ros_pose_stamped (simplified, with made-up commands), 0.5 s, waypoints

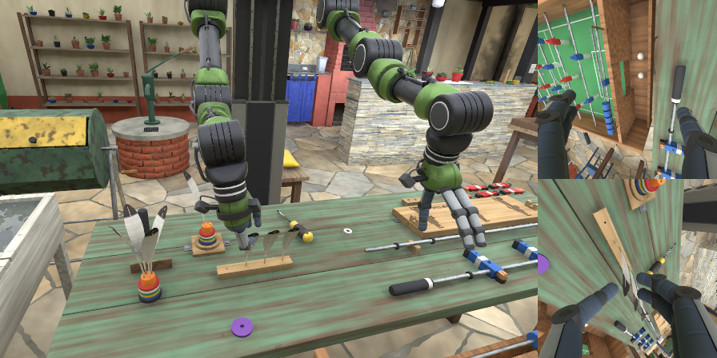R 656 -173 174, -44 38 -82, -82 21 54, 24, tips 0 -21 146, 12 20 147, -12 20 147. L 805 190 236, 41 10 -91, -91 13 -40, 126, tips 0 75 145, 12 -74 147, -12 -74 147. Base. Camera 1215 -296 571, -87 24 -42, 24 97 6
right_pose: {position: {x: 0.6560, y: -0.1729, z: 0.1742}, orientation: {x: 0.555, y: -0.775, z: -0.294, w: 0.072}}
right_gripper: {position: 0.0238}
right_thumb: {thumb_x: 0.0000, thumb_y: -0.0209, thumb_z: 0.1457}
right_index: {index_x: 0.0115, index_y: 0.0202, index_z: 0.1470}
right_middle: {middle_x: -0.0115, middle_y: 0.0200, middle_z: 0.1468}
left_pose: {position: {x: 0.8045, y: 0.1899, z: 0.2358}, orientation: {x: -0.653, y: 0.726, z: -0.104, w: 0.189}}
left_gripper: {position: 0.1261}
left_thumb: {thumb_x: 0.0000, thumb_y: 0.0752, thumb_z: 0.1454}
left_index: {index_x: 0.0115, index_y: -0.0741, index_z: 0.1465}
left_middle: {middle_x: -0.0115, middle_y: -0.0741, middle_z: 0.1465}
base: {forward: 0.0000, left: 0.0000, turn_left: 0.000}

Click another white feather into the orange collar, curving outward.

right_pose: {position: {x: 0.6283, y: -0.1711, z: 0.1230}, orientation: {x: 0.556, y: -0.775, z: -0.293, w: 0.069}}
right_gripper: {position: 0.0237}
right_thumb: {thumb_x: 0.0000, thumb_y: -0.0211, thumb_z: 0.1457}
right_index: {index_x: 0.0115, index_y: 0.0201, index_z: 0.1471}
right_middle: {middle_x: -0.0115, middle_y: 0.0200, middle_z: 0.1469}
left_pose: {position: {x: 0.8038, y: 0.1893, z: 0.2366}, orientation: {x: -0.653, y: 0.726, z: -0.104, w: 0.190}}
base: {forward: 0.0001, left: 0.0001, turn_left: 0.000}
